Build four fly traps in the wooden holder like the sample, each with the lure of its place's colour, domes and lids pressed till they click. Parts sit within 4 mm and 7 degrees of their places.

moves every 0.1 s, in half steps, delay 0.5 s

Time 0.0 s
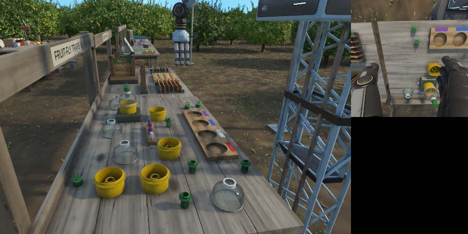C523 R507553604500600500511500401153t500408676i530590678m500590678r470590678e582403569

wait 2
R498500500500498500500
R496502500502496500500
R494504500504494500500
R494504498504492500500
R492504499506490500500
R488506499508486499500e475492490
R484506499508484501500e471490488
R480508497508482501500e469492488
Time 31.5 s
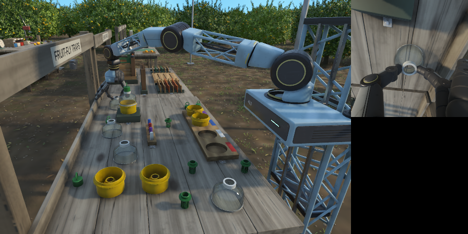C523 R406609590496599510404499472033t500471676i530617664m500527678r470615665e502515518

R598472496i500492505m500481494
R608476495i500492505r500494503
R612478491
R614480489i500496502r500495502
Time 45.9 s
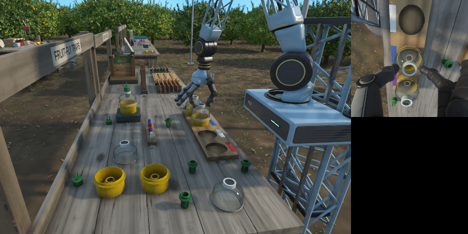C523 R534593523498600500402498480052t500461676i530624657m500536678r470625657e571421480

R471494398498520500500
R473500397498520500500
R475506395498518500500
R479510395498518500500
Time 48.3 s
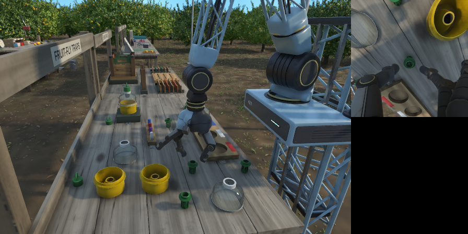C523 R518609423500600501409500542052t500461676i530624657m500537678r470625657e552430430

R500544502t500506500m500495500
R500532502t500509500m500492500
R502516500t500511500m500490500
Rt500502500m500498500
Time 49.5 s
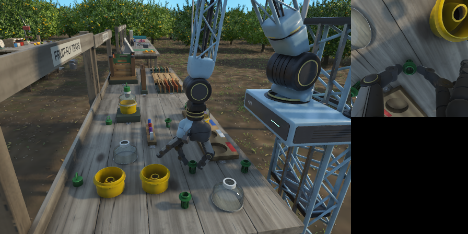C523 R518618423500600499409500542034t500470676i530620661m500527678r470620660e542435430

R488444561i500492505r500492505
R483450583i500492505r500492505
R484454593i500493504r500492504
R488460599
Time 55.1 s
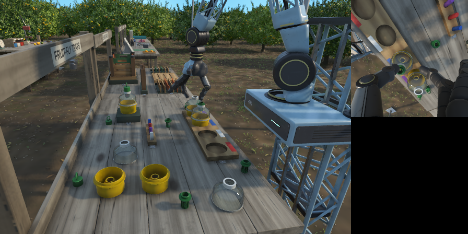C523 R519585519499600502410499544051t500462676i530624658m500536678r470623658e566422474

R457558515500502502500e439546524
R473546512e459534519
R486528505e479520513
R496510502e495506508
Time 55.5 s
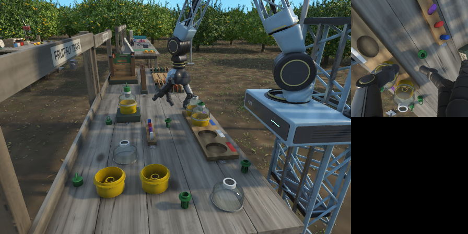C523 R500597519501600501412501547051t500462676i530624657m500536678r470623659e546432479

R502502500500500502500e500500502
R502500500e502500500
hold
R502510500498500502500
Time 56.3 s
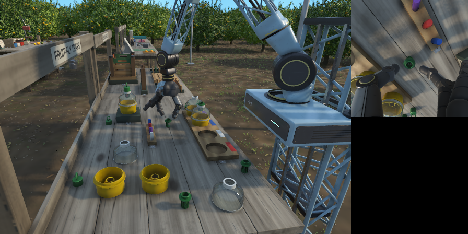C523 R491609521500600501412500548051t500462676i530624657m500536678r470623659e536440483

Rt500511500m500489500
Rt500503499i500499501m500495499r500501499
Rt500504498i500495505m500492497r500498502
Rt500504498i500493506m500491497r500493506
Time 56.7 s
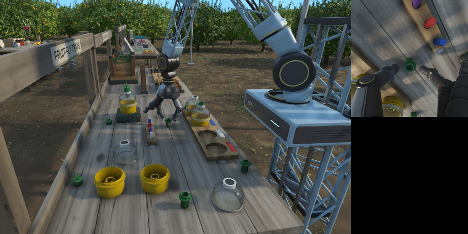C523 R492615522499600500412500548049t500463676i530624657m500535678r470623659e533444488

Rt500506499i500491507m500491498r500491507
Ri500491507r500491507
R502488502i500494505r500493505
R504470504i500497502r500495504
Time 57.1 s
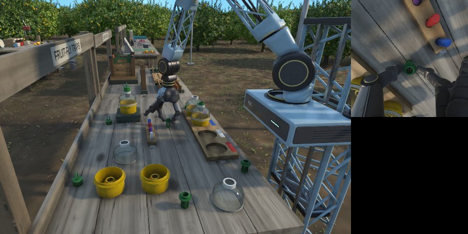C523 R492617521499600500412499548035t500470676i530624658m500528678r470622660e532445489

R513448511
R523432521i500498501
R534426532i500497502
R545426541
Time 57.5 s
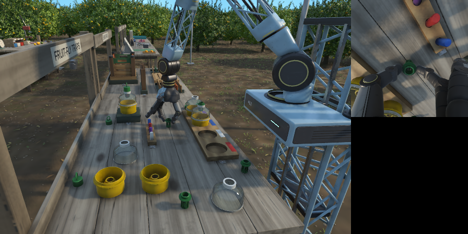C523 R492617521499600500412499548034t500470676i530611669m500527678r470612667e533444489

R551430547i500496502
R555436551i500498501
R560442554502500498500
R562448558i500497501
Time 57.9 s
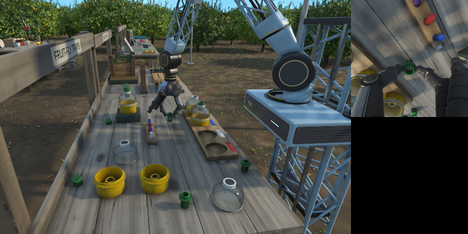C523 R495606525499600500412499548034t500470676i530608670m500527678r470607671e543436486

R564452560
R568458562
R566466560i500495502
R560478554
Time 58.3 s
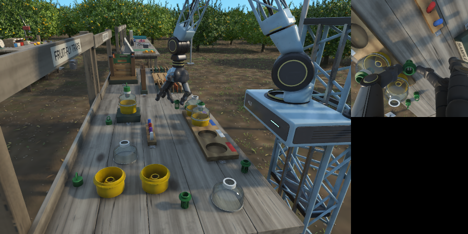C523 R506592535498600500412499548034t500470676i530604672m500527678r470606671e556429486

R547494543i500495502
R532510528
R517514515
R504508506502500500500
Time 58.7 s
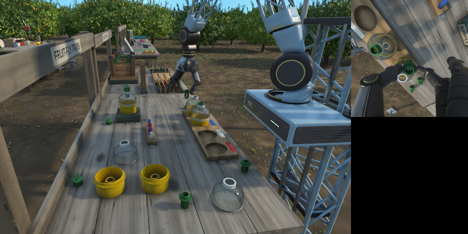C523 R520582547499600500412499548034t500470676i530601674m500527678r470606671e567425487

R500502502
hold
hold
R500508500
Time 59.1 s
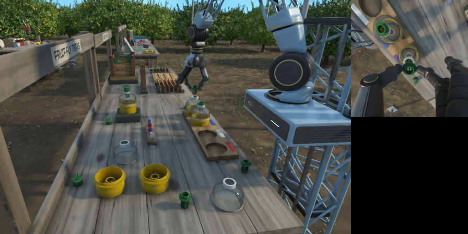C523 R528581555499600500412499548034t500470676i530596676m500527678r470606671e568425491

R500516500
R500520500
R500518500
R500522500
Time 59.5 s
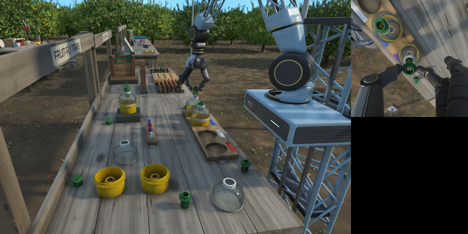C523 R529582556499600501412499548034t500470676i530595676m500527678r470606671e568425491

R500526500
R500532500
R500532500t500504499m500493498r500501499
R500524500t500501500m500498500
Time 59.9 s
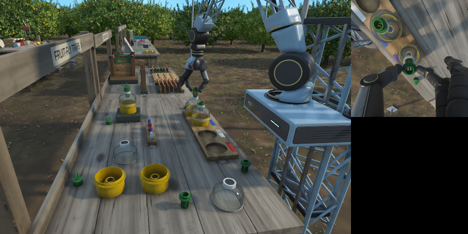C523 R529585556499600501412499548034t500470676i530595676m500527678r470606671e566426493

R502514500t500499500m500501500r500501500
R502506500
R500502500t500499500m500501500
Rt500499500
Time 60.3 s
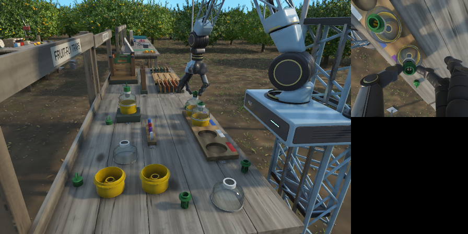C523 R529591556499600501412499548034t500470676i530595676m500527678r470606672e563429496

Rt500497500m500503500r500499501
Rt500493500i500510495m500507500r500506496
Rt500493500i500519489m500507500r500512491
Ri500520488r500508494
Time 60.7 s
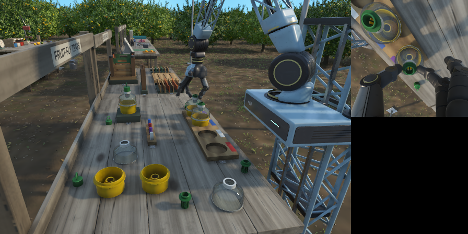C523 R529594556499600501412499548037t500469676i530595676m500529678r470605672e562430497

Ri500518488r500514489
R498496498i500511492
R494478492i500508494
R485462483500498500500t500503500i500505496m500497500r500506495
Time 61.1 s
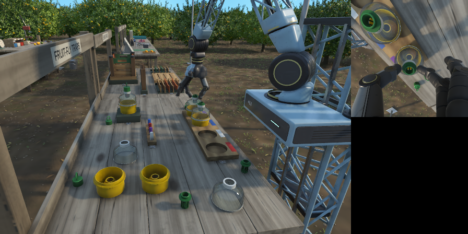C523 R529594556499600501412499548045t500465676i530600674m500533679r470608670e562430497

R466458462500494500500t500506500m500494500
R446468443500490498500t500510500
R429484430500490498500t500506500m500494500
R421498429500490500500t500506500m500494500
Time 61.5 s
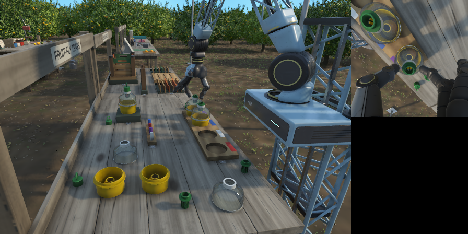C523 R528593556499600501412499548052t500461676i530621660m500536679r470621661e562429496

R419510431498488500500t500502499m500496499
R418518433498488500500t500506499i500497502m500492498r500499501
R414524437500488500500t500501500i500500499m500499500r500502498
R412526441500488500500t500503499i500499500m500496499r500501499
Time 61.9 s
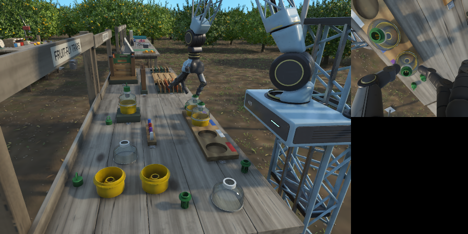C523 R520586547500600501410499543040t500468676i530625657m500531679r470623659e563426487

R412530445498490500500t500500501i500505496m500502501r500502498
R411534450498490500500i500505496r500503497
R411540454500488502500r500503497
R413542457500490502500i500504497
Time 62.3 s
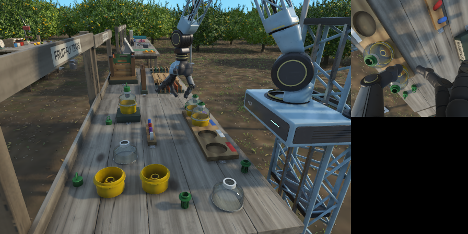C523 R503588532500600501407500536029t500472675i530622659m500524677r470623659e554429483

R422544467500492502500
R434542474500492502500
R457538485
R477530491500498502500
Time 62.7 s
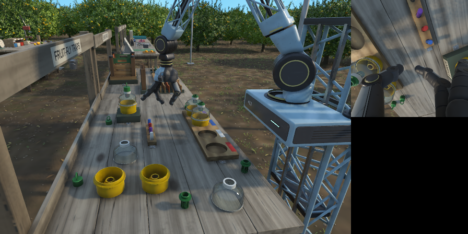C523 R485595521501600500404501529029t500473676i530622659m500525678r470622659e541436480

R492516497
hold
hold
hold
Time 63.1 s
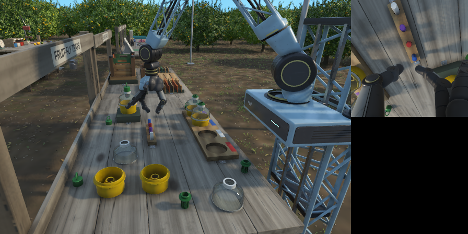C523 R469604514501600501403500523030t500473676i530624658m500525678r470622659e530444480

R502520502498498500500
R502538502t500503500m500498500r500503497
R502542504498500500500t500506500m500495500
R500530502t500506500m500494500
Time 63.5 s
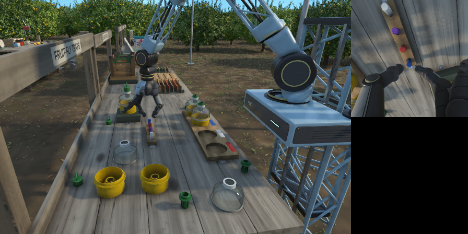C523 R467607514500600501403500522030t500473676i530624658m500525678r470622659e529445480

R502514500t500506500m500494500r500503497
Rt500506500m500494500
Rt500506500m500494500
Rt500506500m500494500
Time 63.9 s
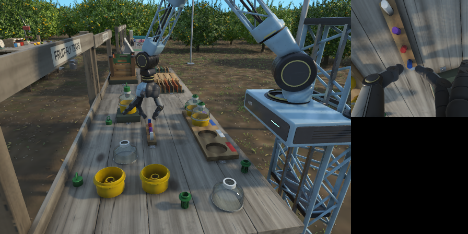C523 R468612514500600500402500521028t500474676i530624658m500524678r470622660e526448483

R500500500t500503498i500500499m500496498
Rt500505497i500498502m500492496r500501499
R500498500t500506497i500493506m500490495r500496504
R500478500i500492506m500489496r500493506
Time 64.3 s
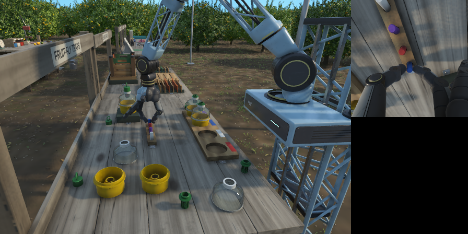C523 R468615514500600499402500522014t500480676i530624658m500518679r470621660e525449483

R502454500i500491507r500492506e523472481
R518430503i500492505m500490497r500492506
R536420506i500492505r500493505
R559420508500500502500
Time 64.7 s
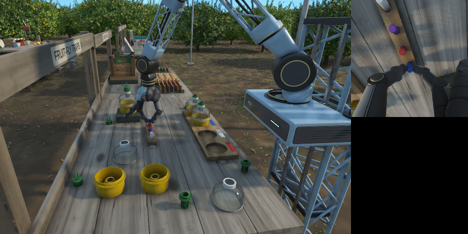C523 R468615514500600499402500522012t500482676i530621661m500517678r470620661e525449483

R575426509i500492505r500498501
R587434512i500492504m500490496
R593442514502500500500r500499501
R597450514i500496502r500496502
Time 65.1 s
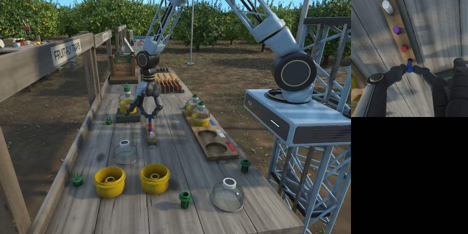C523 R470604514500600500402500522011t500482676i530610668m500516678r470611668e533441480

R599454514i500495502
R601458514500502500500i500495502r500498501
R603464515r500497502
R605468513r500496502
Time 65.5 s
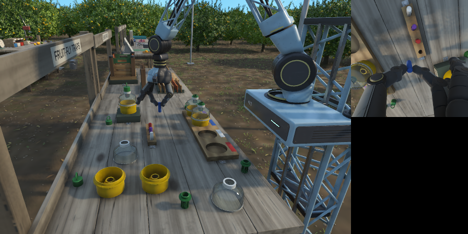C523 R486589517498600500402498522011t500482676i530601674m500516678r470608670e552429477

R605474513r500497501
R597484514500500500500
R585496513502500500500r500498501
R559508508r500496502
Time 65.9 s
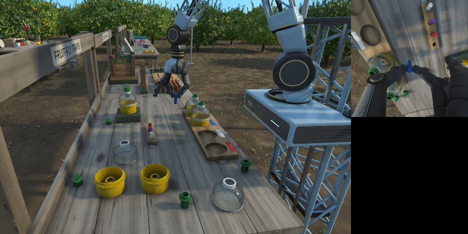C523 R507580520496600501403496522011t500482676i530595676m500516678r470604672e570421475

R534516506
R516514503
R506506502
Rr500498501
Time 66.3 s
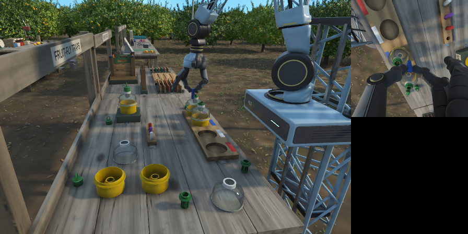C523 R528575523495600501403495522011t500482676i530595676m500516678r470600674e585416471

hold
hold
R500508500498500502500
R500514500
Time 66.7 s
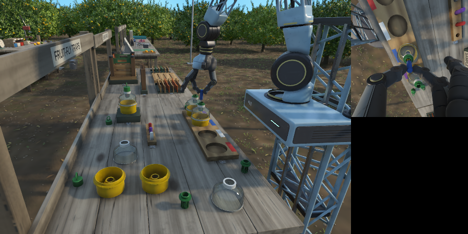C523 R535578524496600502403496522011t500482676i530595676m500516678r470597676e586416472

R502518500498500502500
R500518500
R502522500
R500530500
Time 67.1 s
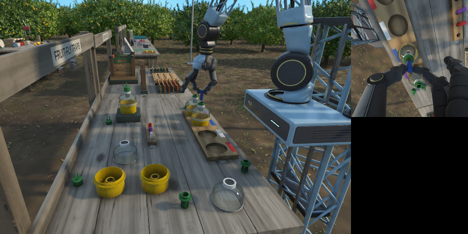C523 R534578524496600502403496522011t500482676i530595676m500516678r470595676e585417472

R500536500
R500534500t500505498m500492497
R500526500t500502499m500497499
R500514500t500499500m500501500
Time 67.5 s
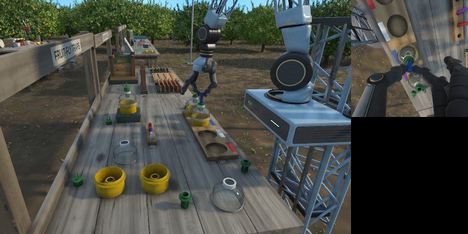C523 R535581524495600501403495522011t500482676i530595676m500516678r470595676e582418475

hold
Rt500499500m500501500
Rt500499500
R500502500t500497500m500503500
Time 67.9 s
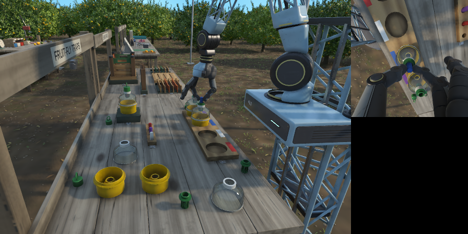C523 R535588524495600501403495522011t500482676i530595676m500516678r470595676e576420479

Rt500492500i500510495m500507500r500510495
Rt500492500i500517491r500517491
Rt500494500i500517491r500517490
Rt500498500i500516489r500513491
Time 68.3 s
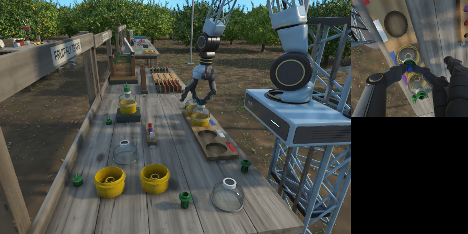C523 R535590524495600501403495522015t500480676i530595676m500518679r470595676e575420480

R500498500i500514490r500507495
R496482494i500511491r500508494
R487464487
R466460468500498498500i500503497r500505496
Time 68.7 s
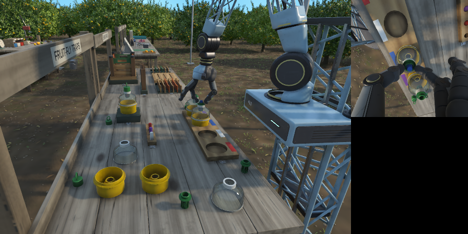C523 R535590524495600501403495522028t500473676i530609669m500525679r470611668e575420480

R445470451r500505496
R426488441500498498500i500501499r500505495
R420502437500498498500r500505495
R414514439500496498500r500505496
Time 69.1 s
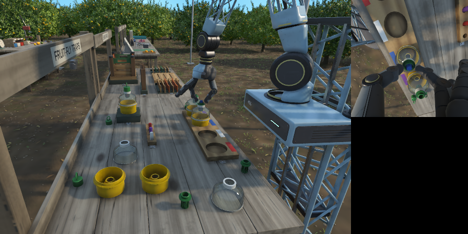C523 R533586523495600501403495523029t500473676i530623658m500525679r470617663e578419477

R412522443498496498500r500503497
R413528449r500505496
R413532451500498500500
R411536456500498500500
